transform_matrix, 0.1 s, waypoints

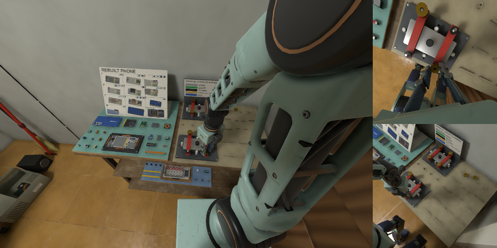R 324 37 73, 0 0 -100, 58 -81 0, 25. Base. Head 0 49. Camera -2 135 639, 66 0 -75, 0 -100 0
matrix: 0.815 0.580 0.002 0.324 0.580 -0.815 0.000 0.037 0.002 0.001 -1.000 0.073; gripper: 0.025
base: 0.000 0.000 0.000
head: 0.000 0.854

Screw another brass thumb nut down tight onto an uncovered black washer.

matrix: 0.667 0.746 0.002 0.323 0.746 -0.667 0.001 0.038 0.002 0.001 -1.000 0.074; gripper: 0.035
base: 0.000 -0.001 0.001
head: 0.000 0.851
